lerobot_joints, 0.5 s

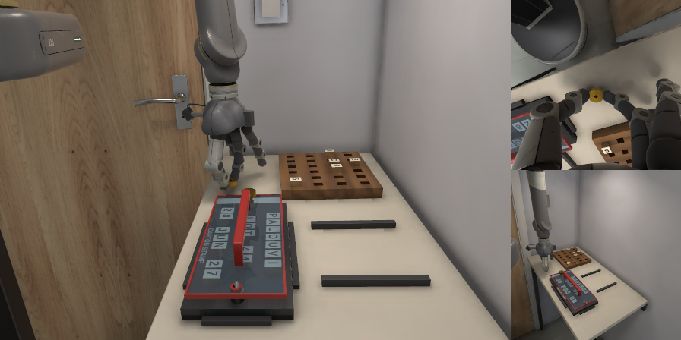R joints -29 50 1 125 -5 5 -23, 403 197 37, 0 0 -100, 57 82 0, 22, tips 0 -23 175, 30 109 169, 0 22 177, -30 109 168. Torso joints 949. Camera 347 -590 354, 13 92 -36, 99 -16 -4
{"j1.pos": -29.3, "j2.pos": 50.3, "j3.pos": 0.5, "j4.pos": 125.0, "j5.pos": -4.9, "j6.pos": 5.4, "j7.pos": -23.4, "grip.pos": 14, "thumb_x.pos": 0.0, "thumb_y.pos": -23.3, "thumb_z.pos": 175.5, "index_x.pos": 30.3, "index_y.pos": 108.9, "index_z.pos": 169.4, "middle_x.pos": 0.0, "middle_y.pos": 21.8, "middle_z.pos": 177.4, "ring_x.pos": -30.3, "ring_y.pos": 109.0, "ring_z.pos": 168.1, "t1.pos": 949.4}

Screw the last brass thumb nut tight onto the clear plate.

{"j1.pos": -17.0, "j2.pos": 37.3, "j3.pos": 1.5, "j4.pos": 135.6, "j5.pos": -9.3, "j6.pos": 8.0, "j7.pos": -29.4, "grip.pos": 5, "thumb_x.pos": 0.0, "thumb_y.pos": -18.2, "thumb_z.pos": 174.1, "index_x.pos": 30.3, "index_y.pos": 99.9, "index_z.pos": 174.3, "middle_x.pos": 0.0, "middle_y.pos": 14.5, "middle_z.pos": 175.1, "ring_x.pos": -30.3, "ring_y.pos": 97.6, "ring_z.pos": 174.8, "t1.pos": 949.3}
